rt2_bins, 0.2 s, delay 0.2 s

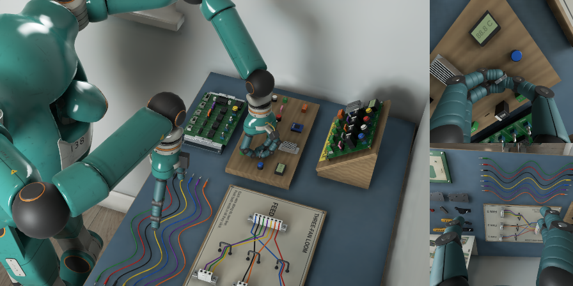R 401 -179 261, 0 0 -100, 0 100 0, 126, tips 0 -75 146, 12 74 147, -12 74 147. L 536 250 22, 10 -6 -99, -77 -64 -4, 0, tips 0 4 128, 12 -6 130, -12 -1 128. Base. Camera 691 -1154 1357, -14 72 -68, 97 24 5

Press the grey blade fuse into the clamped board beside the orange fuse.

0 128 128 128 128 128 128 0 128 128 128 128 128 128 128 128 128 128 127 127 121 127 141 255 128 128 128 128 128 128 128 128 128 128 128 128
